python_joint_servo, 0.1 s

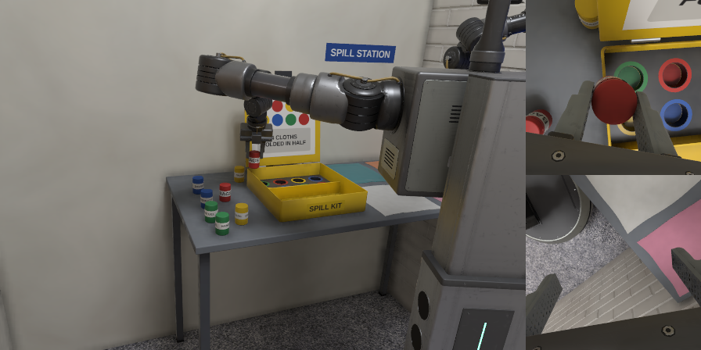R joints 132 17 -109 122 -63 32 111, 409 -109 1102, 0 -1 -100, 100 -8 0, 110. L joints 111 73 -116 108 -67 -9 129, 506 514 945, 34 4 -94, 10 -100 -1, 39. Torso joints 722. Base. Camera -846 469 1340, 94 1 -33, 2 -100 4
right.servo_j([2.309, 0.292, -1.894, 2.129, -1.108, 0.550, 1.934])
right.gripper.move(0.110)
left.servo_j([1.935, 1.266, -2.029, 1.876, -1.168, -0.158, 2.246])
left.gripper.move(0.039)
torso.move(0.722)
base.move(0.000, 0.000, 0.000)

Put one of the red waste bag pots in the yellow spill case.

right.servo_j([2.306, 0.292, -1.895, 2.133, -1.106, 0.545, 1.936])
left.servo_j([1.914, 1.146, -2.040, 1.886, -1.140, -0.164, 2.347])
left.gripper.move(0.036)
torso.move(0.724)
